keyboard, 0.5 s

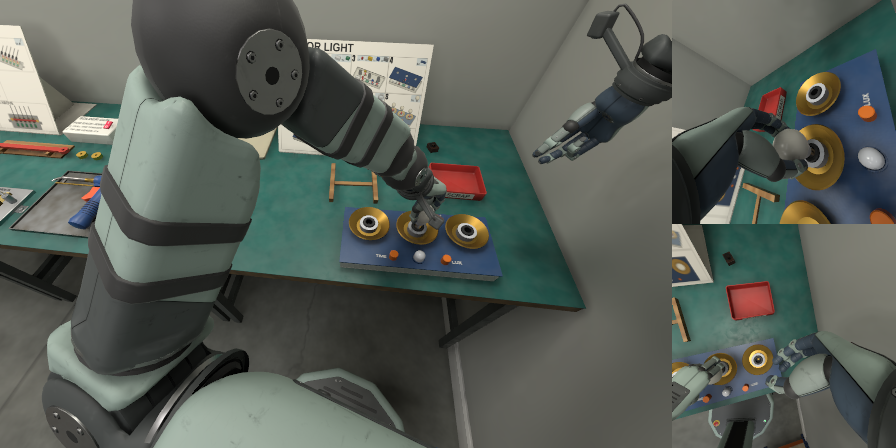R 344 287 353, -67 72 -18, 63 68 37, 15, tips 12 25 104, 20 53 105, 5 53 105, -8 34 56. L 187 449 353, 1 100 0, -79 1 -61, 37, tips 13 -14 104, 20 -64 106, 5 -63 105, -9 -36 47. Base. Head 22 54. Camera 548, 0 81 58, 100 0 0

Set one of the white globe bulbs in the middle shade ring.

L> z9 thumb 0 16 2 index 1 -10 0 middle 0 -11 2
